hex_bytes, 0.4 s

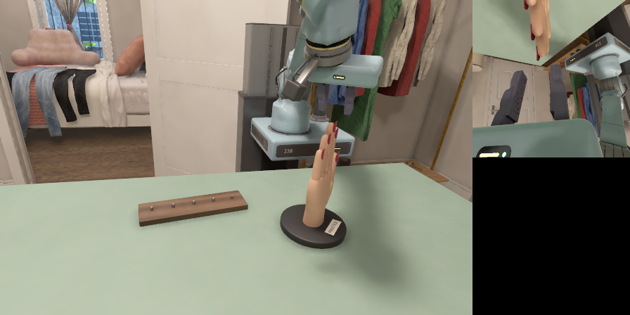R 163 110 505, 24 89 38, -85 1 52, 32. Camera 1178, 2 40 92, 100 -4 0

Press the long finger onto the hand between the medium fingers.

79B80A63C7EE7F3807717
